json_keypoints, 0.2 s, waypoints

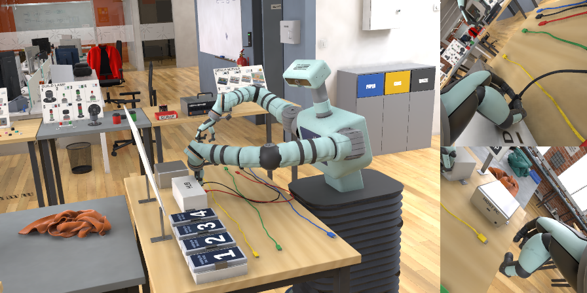R 501 -330 130, 0 0 -100, 100 0 0, 14, tips 14 21 90, 14 58 91, 5 37 63. L 600 -67 34, -3 -2 -100, 11 99 -2, 1, tips 18 -29 90, 16 -48 92, 6 -38 52. Base. Camera 979 1626 696, -26 -93 -28, -96 28 -5
{"right": {"points": [501.7, -330.3, 250.1, 484.3, -330.2, 130.1, 518.3, -330.3, 130.0], "thumb": [14.0, 20.8, 90.2], "index": [14.3, 58.0, 91.2], "middle": [5.3, 36.7, 62.7]}, "left": {"points": [604.1, -64.7, 153.5, 601.6, -56.4, 33.3, 599.4, -77.2, 33.8], "thumb": [17.8, -29.4, 89.9], "index": [15.6, -48.2, 91.5], "middle": [5.7, -37.8, 52.5]}, "base": [0.0, 0.0, 0.000]}

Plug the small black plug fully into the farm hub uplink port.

{"right": {"points": [502.0, -330.2, 250.0, 484.4, -330.2, 130.1, 518.9, -330.3, 129.9], "thumb": [13.9, 20.2, 90.1], "index": [14.3, 58.4, 91.1], "middle": [5.3, 36.8, 62.9]}, "left": {"points": [600.5, -66.0, 153.5, 597.7, -58.2, 33.4, 595.5, -78.1, 33.8], "thumb": [16.6, -43.9, 82.8], "index": [18.4, -32.8, 80.9], "middle": [5.7, -37.8, 52.4]}, "base": [0.1, 0.0, 0.000]}
